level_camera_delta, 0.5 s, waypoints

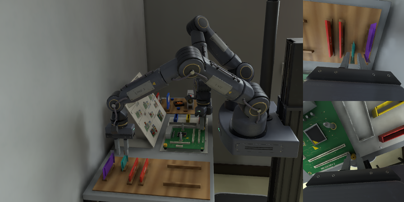R 232 646 1328, 0 100 0, 50 0 87, 17. L -151 596 1022, 0 100 1, -98 0 19, 24. Base. Camera 679, -2 35 94, 100 5 0

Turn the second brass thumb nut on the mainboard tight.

R500499499501628500495 L500500500500500500500
